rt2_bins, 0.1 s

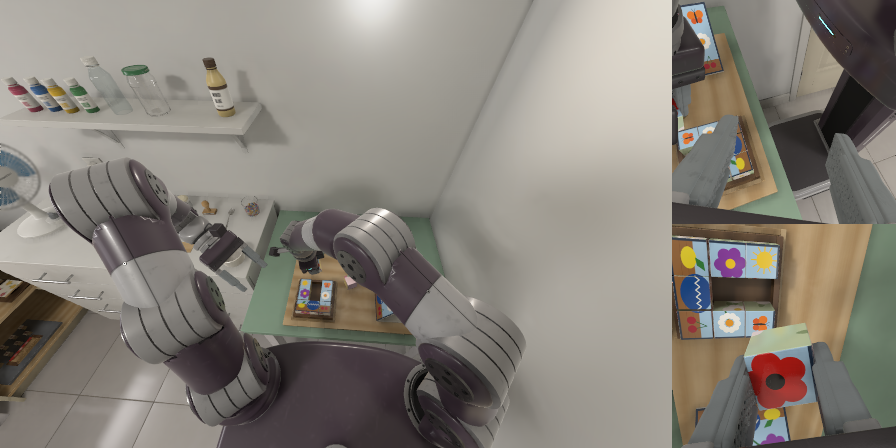R 397 114 227, 25 -7 -97, 93 28 22, 41. L 283 251 341, -31 -73 -61, -90 44 -7, 66. Base. Camera 19 10 872, 65 5 -75, 8 -100 0

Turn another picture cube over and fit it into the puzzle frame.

0 129 128 116 137 135 120 160 128 128 128 128 128 128 76 128 128 128
